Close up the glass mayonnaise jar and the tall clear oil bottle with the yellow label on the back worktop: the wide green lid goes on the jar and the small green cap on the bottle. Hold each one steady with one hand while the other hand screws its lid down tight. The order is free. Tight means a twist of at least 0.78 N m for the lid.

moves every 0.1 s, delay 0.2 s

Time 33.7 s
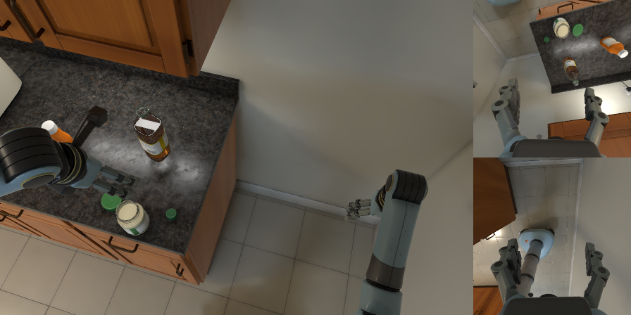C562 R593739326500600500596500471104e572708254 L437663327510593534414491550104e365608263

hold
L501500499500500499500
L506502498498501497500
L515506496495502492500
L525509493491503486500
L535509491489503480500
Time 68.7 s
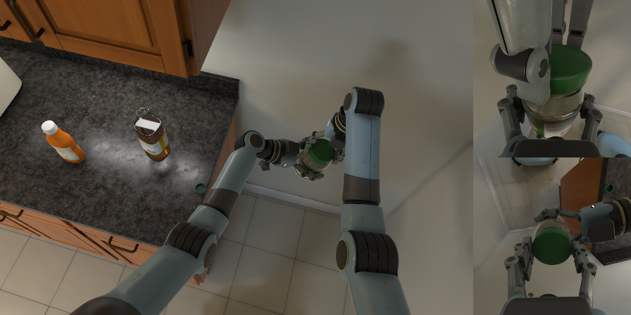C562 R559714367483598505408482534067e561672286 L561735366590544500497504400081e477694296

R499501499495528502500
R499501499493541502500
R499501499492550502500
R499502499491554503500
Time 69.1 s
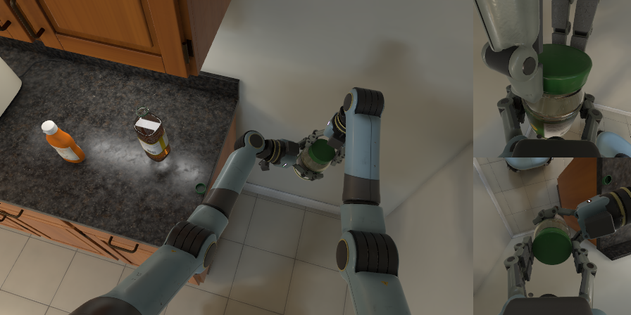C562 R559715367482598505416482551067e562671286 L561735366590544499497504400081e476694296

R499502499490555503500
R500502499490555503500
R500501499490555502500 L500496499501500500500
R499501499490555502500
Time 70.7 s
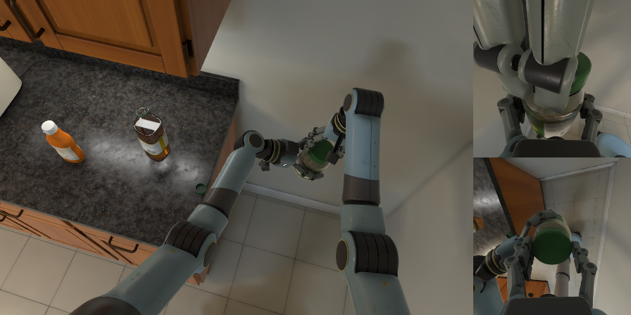C562 R558715367482598505587519454067e562672286 L561735366590543499498503400081e476693297

R500502498489554502500
R500501499489555503500
R500502498489554503500
R500501498490548502500
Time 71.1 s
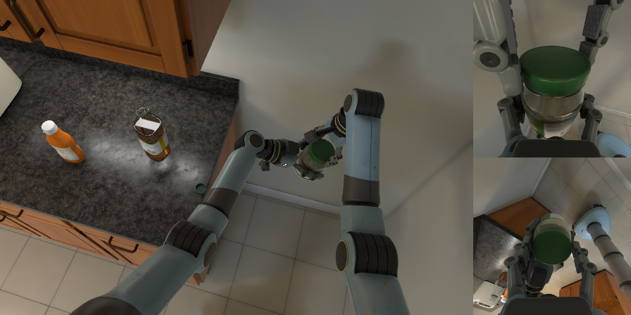C562 R558715367482598506529511405067e561672285 L561735366590543499498503400081e476693297

R500501498491543502500
R499501499493537502500
R501501499495530501500
R501500500497520500500
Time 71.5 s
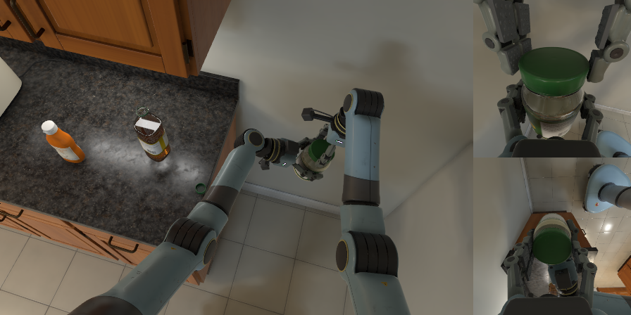C562 R558715367482598505465499406068e561672285 L561735366590543497495503400082e476692298

R501500500
hold
hold
R500500500500505499526
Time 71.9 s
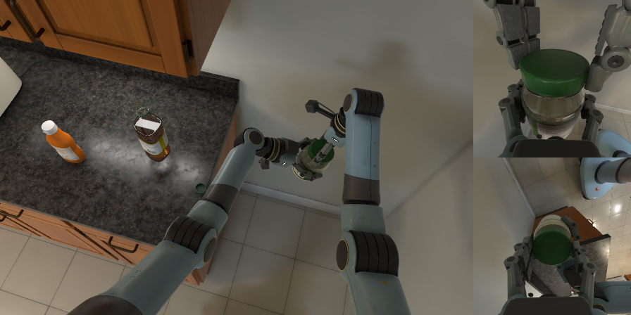C562 R558715367481598505445493417067e562672286 L561735366590543495493504400081e476691299

hold
hold
R500499498500503500500
hold
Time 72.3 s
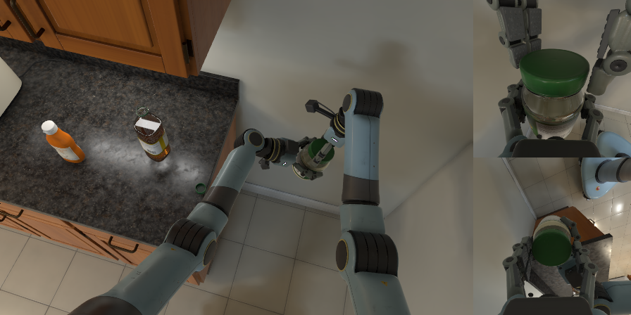C562 R558716367482598505443494418077e561672286 L561734367590543499497505400081e476693297

hold
hold
hold
R500495499
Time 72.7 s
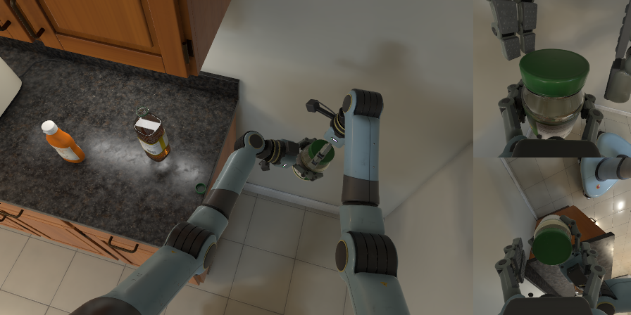C562 R559716367483598505440494420094e561672285 L561735366590543500497505400081e476694296

R501491498
R502486498 L498498499
R502484498 L495499498
R502484498 L486501497500498500500
R501488498 L476503495500497499500
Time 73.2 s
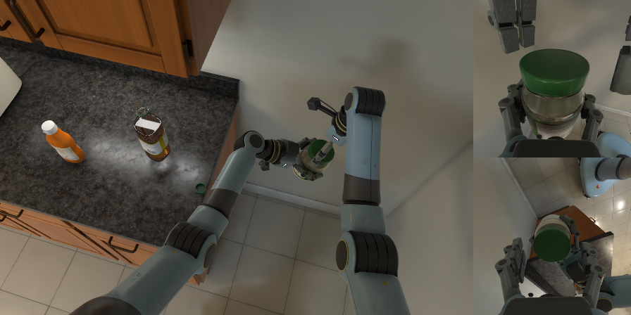C562 R559713367483598505440494420094e562672286 L561735366590543500497505400081e476694296

R500493498 L464506492500496498500
L457507490501495498500
L452509490501495498500
L452509490500495497500
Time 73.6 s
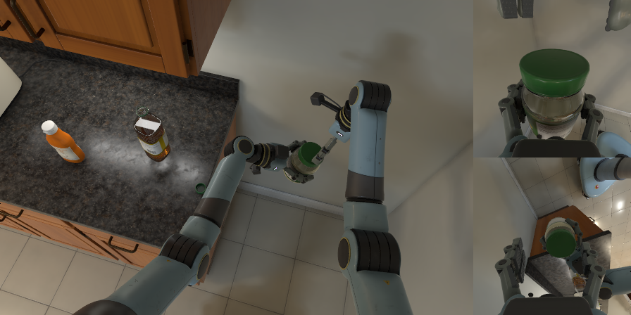C562 R560708367482598505440494420094e562670286 L552737365591542503501505400081e471702290

L452509490500495497500
L453509490500495498500
L453509491500495498500
L452510491500495498500
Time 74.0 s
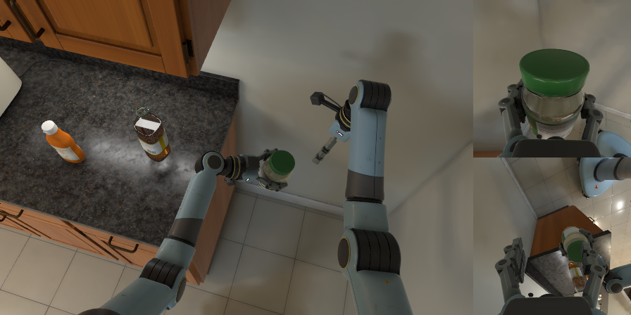C562 R560708367482598505440494420094e562670286 L533741361591539511509505401081e457713279

L452510490500495498500
L452509490501494498500
L452509490501494498500
L452510491500495498500
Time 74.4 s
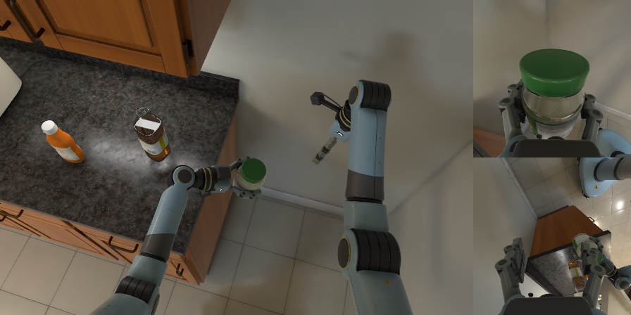C562 R560708367482598505440494420094e562670286 L513745358591537518517505402081e442718271

L453510491500495498500
L453510491500494498500
L452510490500494498500
L452509490500495498500
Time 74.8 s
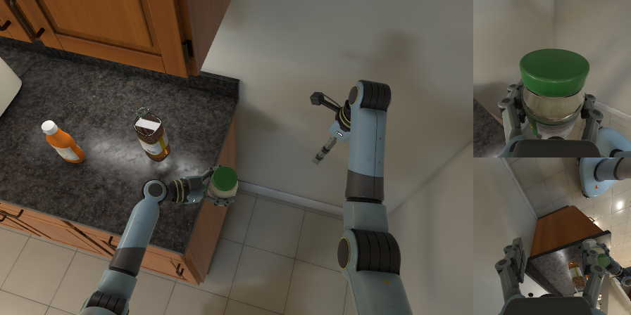C562 R560708367482598505440494420094e562670286 L494750354591534525525505403081e425718263

L453510491500495499500
L453510491499494499500
L453510491499494498500
L452510490500494498500
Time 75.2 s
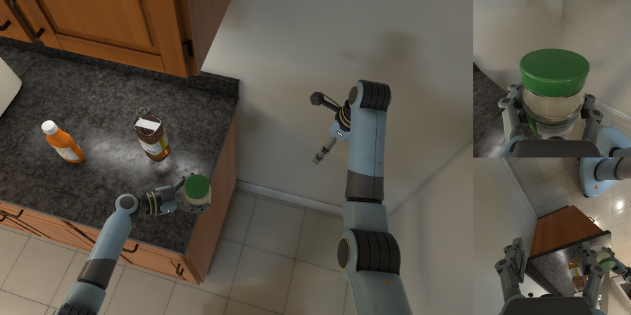C562 R560708367483598505440494420094e562670286 L474754350589531533533504406081e410715256

L452511490500494499500
L452511490499495499500
L453510491499495498500
L453510491499495498500
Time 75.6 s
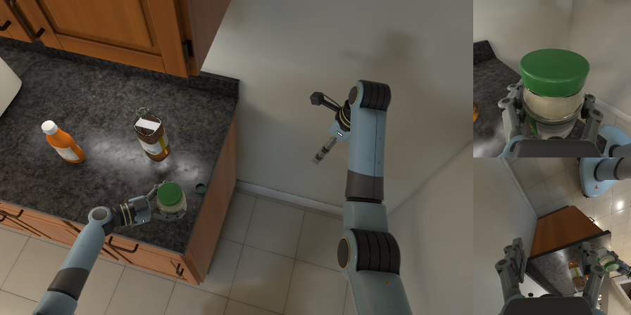C562 R560708367483598505440494420094e562670286 L454759347587529540541503409081e398710252

L454511491500494499500
L456512490500495499500
L464514492499496499500
L474516494499497499500
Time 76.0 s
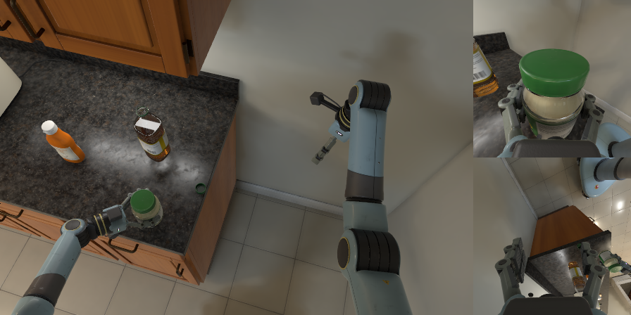C562 R560708367483598505440494420094e562670286 L435763343584527547548501412081e391705250

L487517498
R501500499 L496516499
L500511499
L501507499500500500516
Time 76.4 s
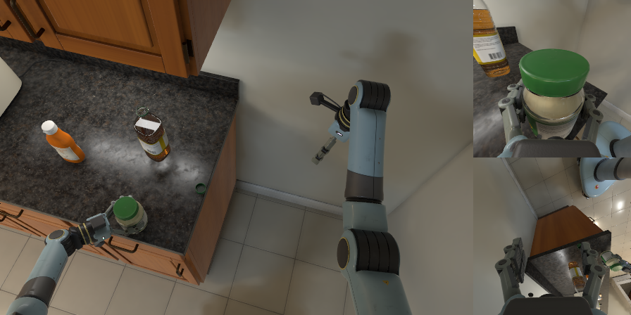C562 R560708367483598505440494420094e562670286 L423770341582526551552500415081e391705252

L500503499
L500502499
hold
hold
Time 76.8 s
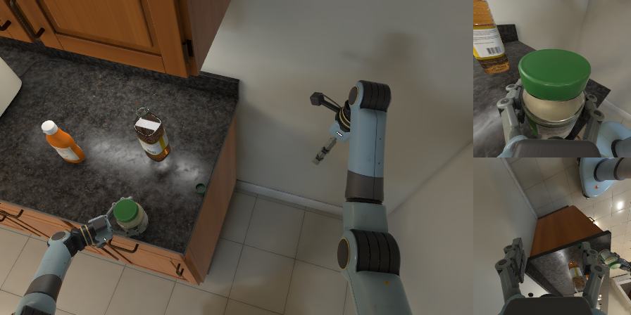C562 R560708366483598505440494420094e562670286 L423773341583525551552500415091e394707255

hold
hold
hold
hold
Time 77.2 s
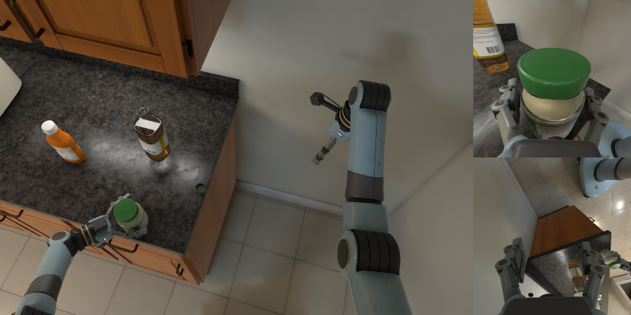C562 R560708366483598505440494420094e562670286 L423773341582526550552500415103e394707255

R500500501
hold
hold
hold
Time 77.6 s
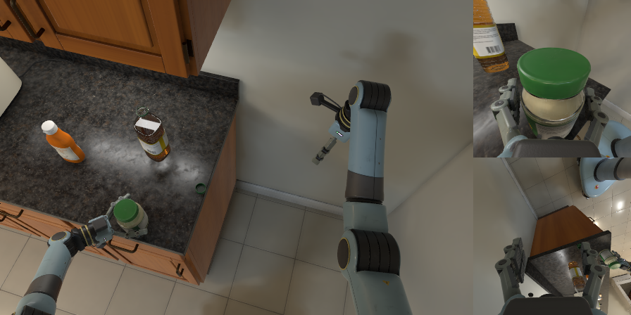C562 R560708367483598505440494420094e562670286 L423773341582526550552500415104e394707255

L495498496
L489496493500500500460
L479493486
L473490482
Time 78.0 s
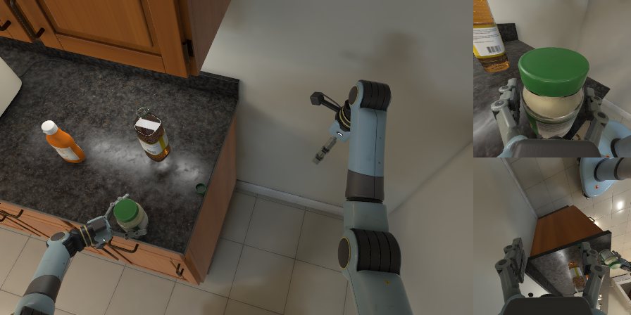C562 R560708367483598505440494420094e562670286 L422773340582526551552500415103e394706255

L474484484500502500500
L481477491501505500500
L494463502503511500500
L507452509504516500500
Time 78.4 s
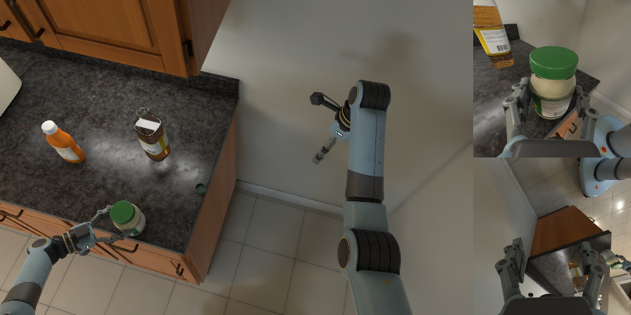C562 R560708367483598505440494420094e562670286 L411768334583527549551500414074e387702251

L517445512504519501500
L521444511504520502500
L522446506503521504500
L521449502502522507500
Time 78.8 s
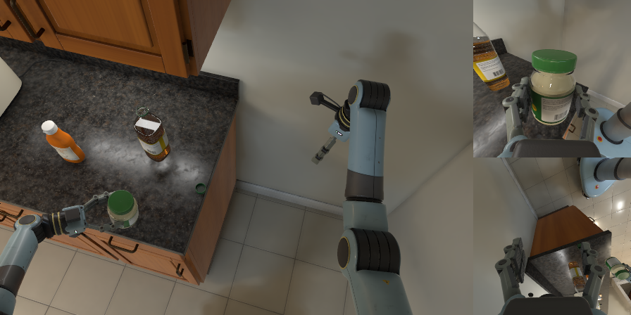C562 R560708367483598505440494420094e562670286 L415750338591527530530504405074e379694254

L520455498501521510500
L519461496501520512500
L517469495501517514500
L515477496501515516500
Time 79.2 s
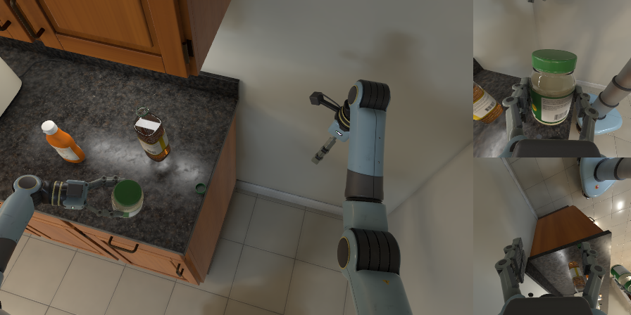C562 R560708367483598505440494420094e562670286 L423731338592539502499507400074e374685262

L514488500502510518500
L515499505503505518500
L519513513504500518500
L523524520505495516500
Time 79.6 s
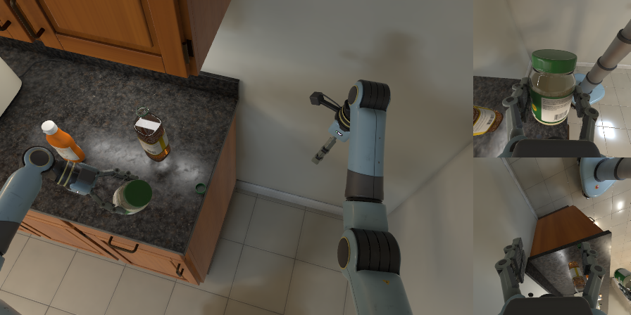C562 R560708367483598505440494420094e562670286 L429725338578561486478505403074e374680267

L527532525505492514500
L530537526504489512500
L534540525501488512500
L534536524498488514500
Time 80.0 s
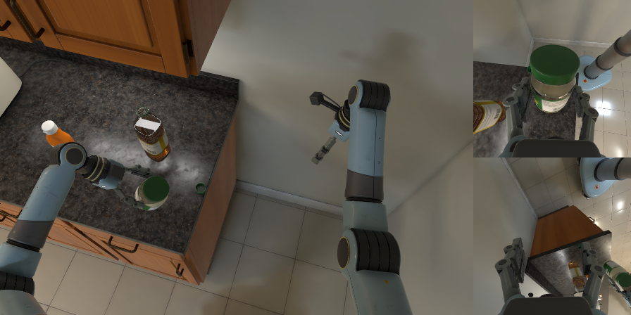C562 R560708367483598505440494420094e562670286 L439737346562579494483506402073e385692271

L534531524495487517500
L534528525493486519500
L533528523493486520500
L531527521494486521500
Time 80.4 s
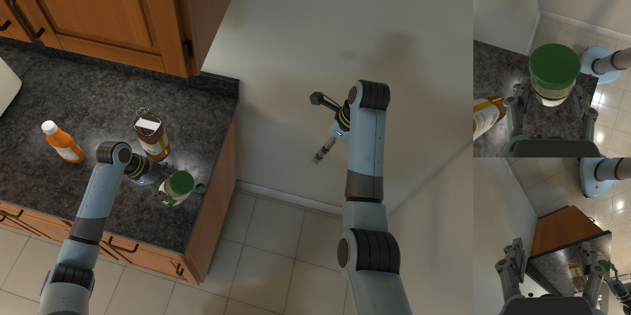C562 R560708367483598505440494420094e562670286 L452753356542591499500499400072e409707278

L529526518498488521500
L528524516500491520500
L523519511502495515500
L514525506503498511500
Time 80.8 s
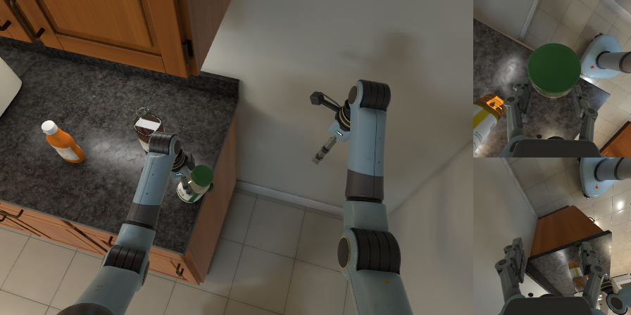C562 R560708367483598505440494420094e562670286 L465764365513599498519495402071e438709288

L504520502502500507500
hold
R497499501 L495511497
hold
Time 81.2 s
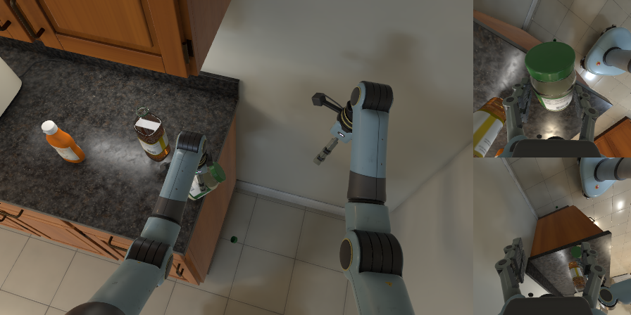C562 R560708367482598505440494420094e562670286 L471768368500600500522500402073e452706292

L499501497
R501499499 L500502498
L499500499
L499499499
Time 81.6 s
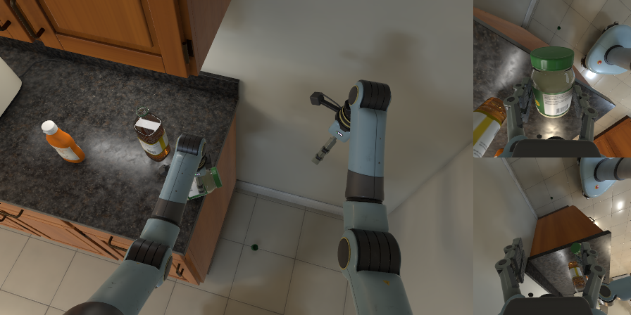C562 R560708367483598505440494420094e562670286 L470770368499600500522500402071e452706291

hold
hold
hold
hold
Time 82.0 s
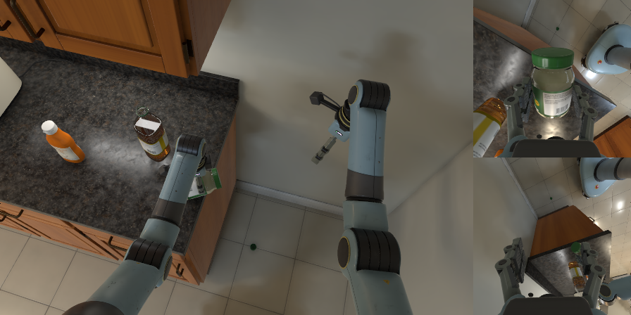C562 R560708367483598505440494420094e562670286 L470770368499600500522500402070e451706291

hold
hold
L499497499
L497496498
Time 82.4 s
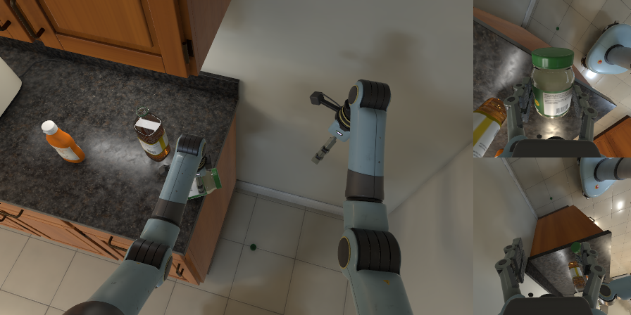C562 R560708367483598505440494420094e562670286 L470770368499600500522500402070e452706291

L492495497
L487496496
L481497495
L478498494
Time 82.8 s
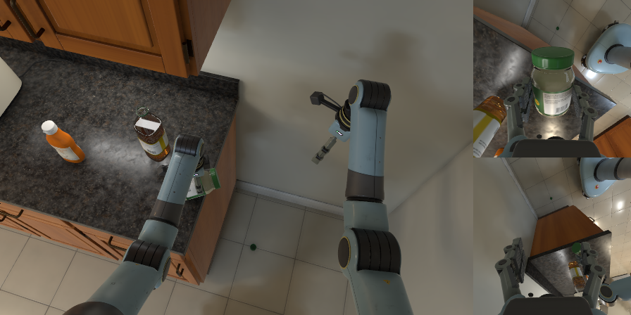C562 R560708367482598505440494420094e562670286 L468769367500600500521500402070e450707290

L476499493
L476499493
L477500494
L478500495
